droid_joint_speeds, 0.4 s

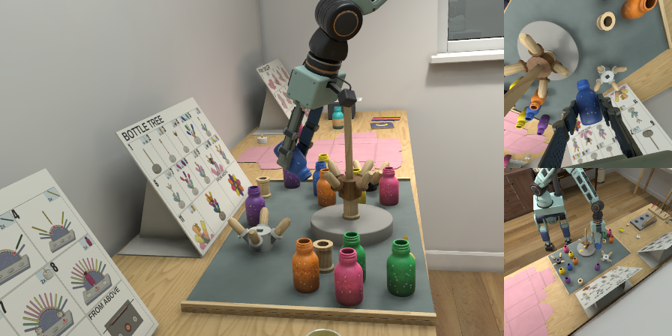R joints -54 42 -18 89 -10 35 -124, 555 351 190, 40 -5 -91, 12 99 0, 43. Torso joints 413. Base. Camera 58 1218 458, 55 -79 -28, -83 -55 -8

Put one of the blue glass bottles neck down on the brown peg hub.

[-1.13, 0.28, -0.72, 0.21, -0.97, 0.08, 0.34, 0.76, 0.001, 0.000, 0.000, 0.000]
